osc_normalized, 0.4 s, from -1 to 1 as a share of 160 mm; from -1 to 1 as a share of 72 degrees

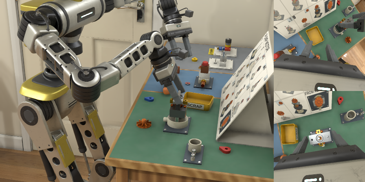R 494 -39 118, 47 11 -87, 23 -97 0, 80. L 428 165 185, 46 -30 -84, -55 -84 0, 46. Base. Camera 944 -1324 753, -39 82 -42, 90 43 1

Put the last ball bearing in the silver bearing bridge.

[0.000, -0.002, 0.094, 0.000, 0.000, 0.000, -0.85, 0.000, 0.000, 0.000, 0.000, 0.000, 0.000, 0.17, 0.000, 0.000, 0.000]
